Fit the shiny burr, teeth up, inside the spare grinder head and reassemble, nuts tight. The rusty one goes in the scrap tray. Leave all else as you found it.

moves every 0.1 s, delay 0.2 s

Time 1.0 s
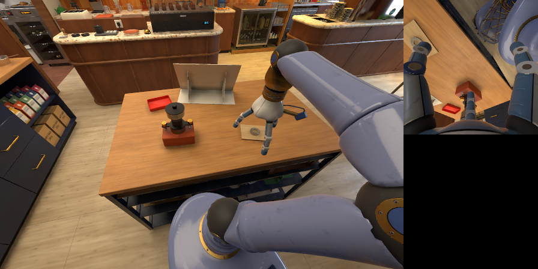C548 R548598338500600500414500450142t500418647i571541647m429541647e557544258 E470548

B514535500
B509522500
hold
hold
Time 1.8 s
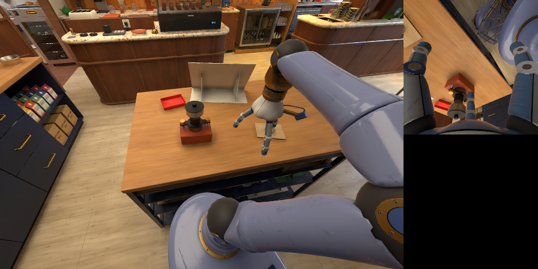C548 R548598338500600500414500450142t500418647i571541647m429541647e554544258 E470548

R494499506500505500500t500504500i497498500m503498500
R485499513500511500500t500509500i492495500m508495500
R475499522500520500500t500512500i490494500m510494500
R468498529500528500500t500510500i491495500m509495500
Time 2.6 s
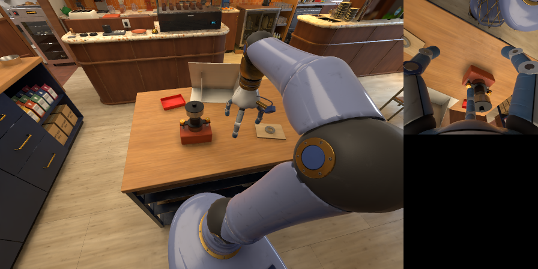C548 R532597352501600499400501497116t500433647i557533647m443533647e536535270 E470548

R458497537501544501500t500511501i477487499m523487499
R459497537501544501500t500500499i498499500m502499500
R459498537501544501500t500508500i491495500m509495500
R459498537501543501500t500496499i510506499m490506499e453518538
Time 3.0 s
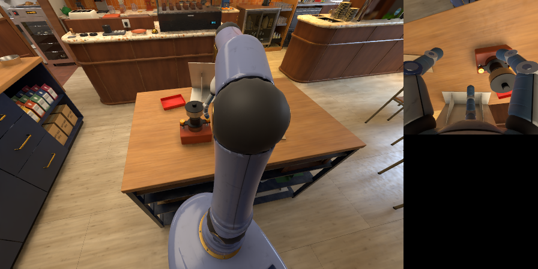C548 R512595370501600499425501566090t500442648i544525647m456525647e507534289 E470548

R460497537501539501500i507504499m493504499e457522538
R461497535501533500500
R468498529500524501500
R476499522500515501500
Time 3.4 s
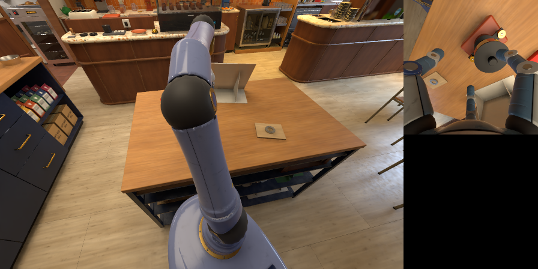C548 R498594384501600500467501595104t500439647i552530647m448530647e493541302 E470548

R487499512501507501500
hold
hold
hold
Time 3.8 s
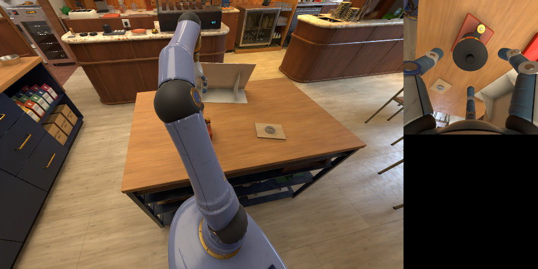C548 R489593391501600500486500599108t500438647i553531646m447531646e486548312 E470548

R501508501
R502517501
R503524501500501500500
R504527501
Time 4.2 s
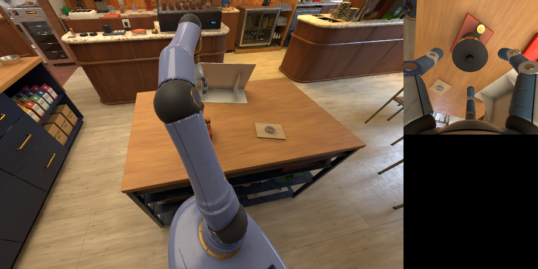C548 R489596392500600500486500599108t500438647i553531646m447531646e485548312 E470548

R503526500
R501523499
R500519499
R500513500e495502500
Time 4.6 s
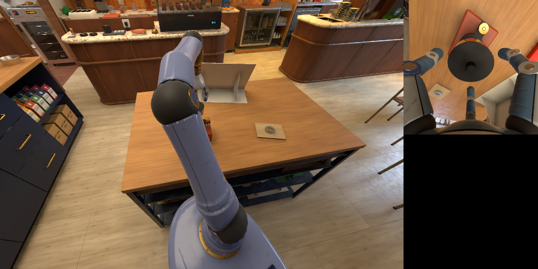C548 R490608392500600500487500599108t500438647i553531646m447531646e484548311 E470548

R500507500
hold
hold
hold
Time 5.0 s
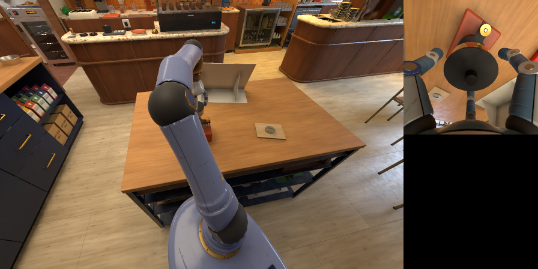C548 R490612392500600500487500599108t500438647i553531646m447531646e483548311 E470548

Rt500506500i497498500m503498500
Rt500511500i492496500m508496500
Rt500513500i489494500m511494500
Ri489494500m511494500
Ri495497500m504497500
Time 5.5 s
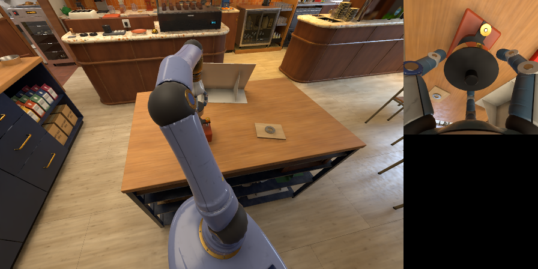C548 R490612392500600500487500599092t500448647i547527646m453527646e483548311 E470548

Rt500491500i501500500
Rt500497500i493496500m506496500
Rt500504500i486492499m514492499
Rt500513499i481489497m519490497
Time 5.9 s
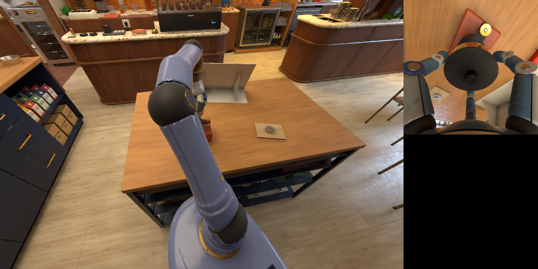C548 R490612392500600500487500599089t500446647i545526647m456525647e483548311 E470548

hold
Ri482491497
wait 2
R500490500
R500480499
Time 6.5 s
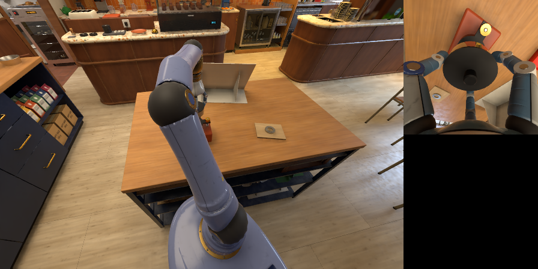C548 R490612392500600500487500599084t500448647i543524647m458523647e483548311 E470548

R501475495500503500500
R501476488500509500500
R502484471500521500500
R504497453500534500500e507479453
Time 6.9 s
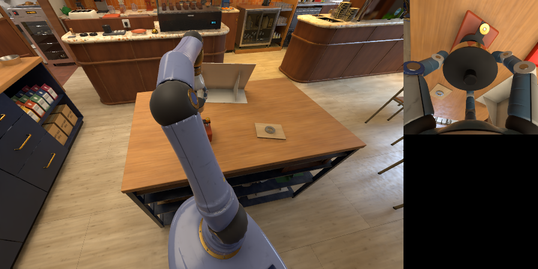C548 R491603389500600500493500600084t500448647i543524647m458523647e485546308 E470548

R505512443500542500500e512478444
R505524443499546500500e531478446
R505537448499547500500e535483456
R505546456499546500500e505495467
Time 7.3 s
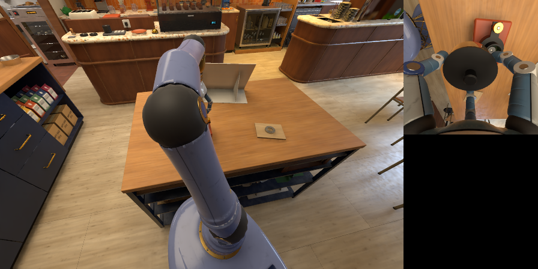C548 R492605371500600501541499591084t500448647i543524647m458523647e488539292 E470548

R502554465499545500500e475505480
R501556475499543500500e466510493
R503551485499533500500
R502539494500519500500
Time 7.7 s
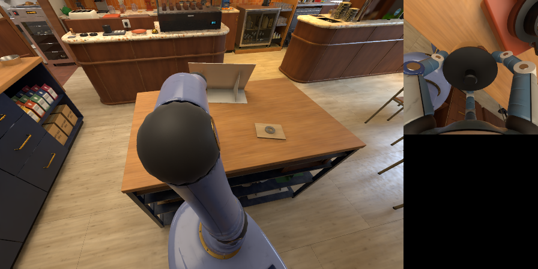C548 R494630353500600500592500539084t500447647i543524647m458523647e488537277 E470548

R501526498500507500500
R500516500500502500500
R500508500
hold
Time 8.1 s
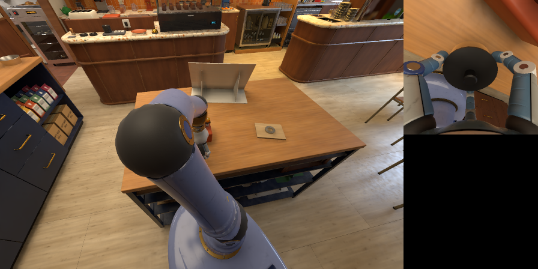C548 R494642351500600500598500522084t500448647i543524647m458523647e483539280 E470548

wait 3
Ri481492497m518493497
hold
R499499501
hold
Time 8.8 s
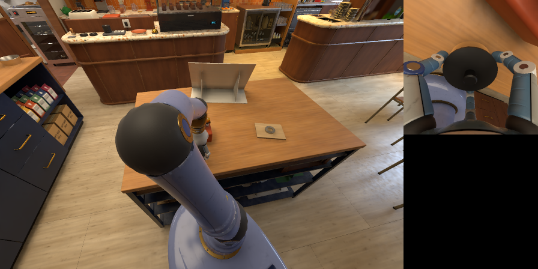C548 R494643351500600500598500522084t500448647i543524647m458523647e483540281 E470548

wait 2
Rt500505500i489495499m511496499
R500498500t500501500i498499500m502499500
Rt500499500i501500500m499500500
R500497500t500499500i501501500m499501500
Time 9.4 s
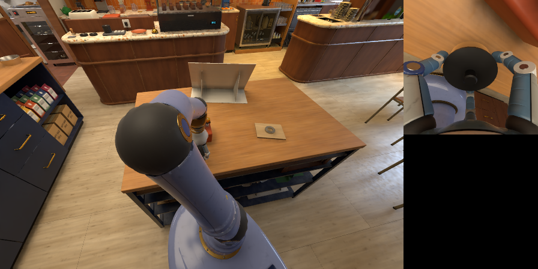C548 R494643351500600500598500522085t500447647i543525647m458523647e482540281 E470548

R500494500t500498500i501501500m499501500
R500490500t500497500i502501500m498501500
R500484499t500493500i507504500m492505500
R500480499t500491500i509505500m490507500
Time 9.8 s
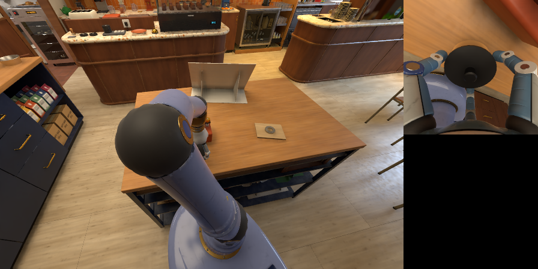C548 R494640351500600500598500522089t500445647i545526647m456524647e483539280 E470548

R500482500t500495500
R501488500i504502500
hold
R500498500
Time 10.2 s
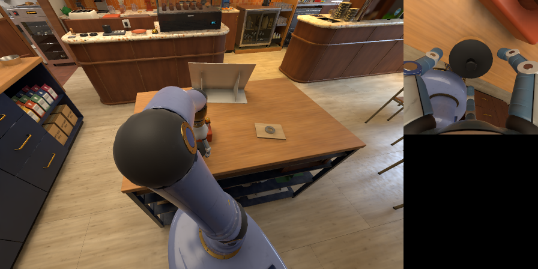C548 R494634351500600500598500522107t500437647i553530647m447530647e484539277 E470548

hold
hold
R500490500t500506500i498500500m502499500
R500479502500501500500t500511500i493497500m506496500
R503471511500508500500t500513500i490495500m510495500
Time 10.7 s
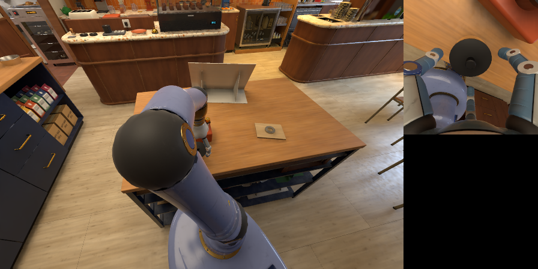C548 R494633351500600500598500522108t500438647i554531647m446531647e484539277 E470548

R506468522500518500500i491494500m510495500
R510472533499532500500i490494500m510495500
R512479540499543500500t500502500i490494500m510494500
R514486545500548500500t500503500i490494500m510494500
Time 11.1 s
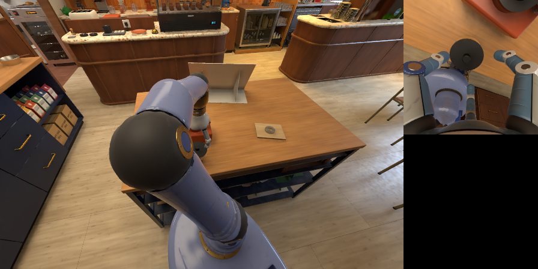C548 R495622356500600500600500509087t500451647i546526647m455526647e482539277 E470548

R514491546500549500500t500508500i489494500m510494500
R514496547501550500500t500512500i489494500m511494500
R514502547501548500500t500512500i489494500m511493500
R513509543501540500500t500512500i490494500m510494500
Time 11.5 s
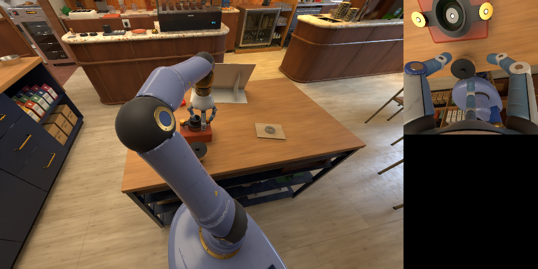C548 R501614374500600499583499444067t500455647i534520647m466520647e474548298 E470548

R511515537501532500500t500513500i495497500m505497500
R507519522501518500500t500502500i497498499m503498499
R503520509502507501500t500506498i491495497m509495497
R500512502t500501499i499499499m501499499
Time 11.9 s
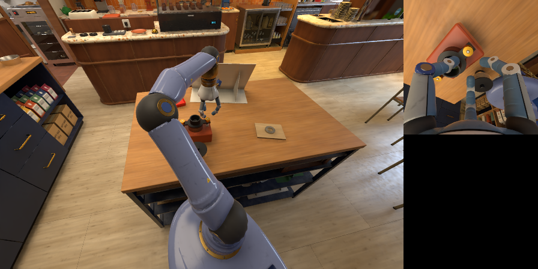C548 R506617392500600499537499407039t500470647i523513647m477513647e472560318 E470548

R500504500501500500500t500507498i494497498m506497498
R500500500t500510497i491495496m509495496
Rt500499501i501501501m498501501
R500501500t500501500i498499499m502499499
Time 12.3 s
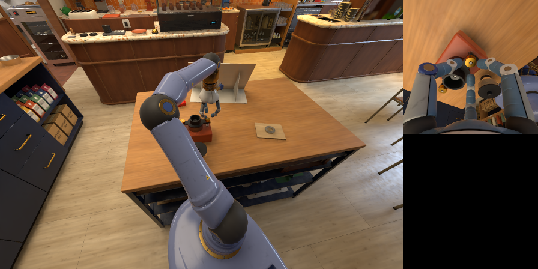C548 R507623394499600500531500405030t500475646i519511645m481511645e471562321 E470548

R499507499t500496502i507504503m493504503
R498513497
R498515497
R500513499t500499501
